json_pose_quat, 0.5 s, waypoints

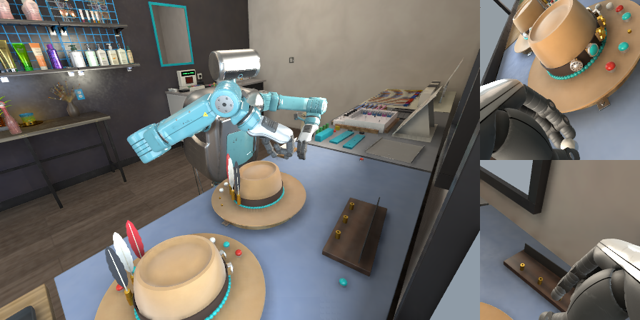R 562 -260 1062, -14 40 -91, 94 34 0, 9, tips 16 30 124, 16 64 125, 7 44 74. L 454 85 901, 1 0 -100, -25 97 0, 10, tips 15 -34 124, 24 -58 125, 7 -59 126. Base. Camera 871 -728 1320, -64 63 -44, 72 69 -6
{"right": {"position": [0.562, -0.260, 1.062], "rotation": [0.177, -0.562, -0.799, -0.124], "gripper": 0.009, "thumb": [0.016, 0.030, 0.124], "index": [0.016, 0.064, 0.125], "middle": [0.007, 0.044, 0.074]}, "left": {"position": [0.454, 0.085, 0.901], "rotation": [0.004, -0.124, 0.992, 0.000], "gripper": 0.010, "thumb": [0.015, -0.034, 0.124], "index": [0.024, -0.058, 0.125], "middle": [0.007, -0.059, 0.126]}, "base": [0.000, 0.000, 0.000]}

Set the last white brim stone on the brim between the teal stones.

{"right": {"thumb": [0.015, 0.030, 0.124]}, "left": {"position": [0.343, -0.051, 0.919], "rotation": [0.003, 0.155, 0.988, -0.003], "gripper": 0.000, "thumb": [0.016, -0.045, 0.121], "index": [0.023, -0.052, 0.123], "middle": [0.006, -0.053, 0.123]}}
